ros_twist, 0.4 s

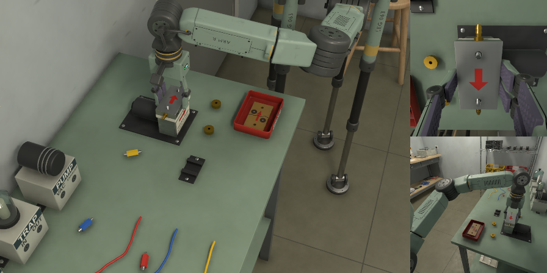R 509 -484 96, 0 0 -100, -38 -93 0, 53. Base. Camera 1483 -397 1057, -66 0 -75, 1 100 -2

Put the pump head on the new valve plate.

twist: {linear: {x: 0.000, y: 0.000, z: -0.002}, angular: {x: 0.00, y: 0.00, z: 0.00}}
gripper: {position: 0.068}
cmd_vel: {linear: {x: 0.000, y: 0.000}, angular: {z: 0.000}}
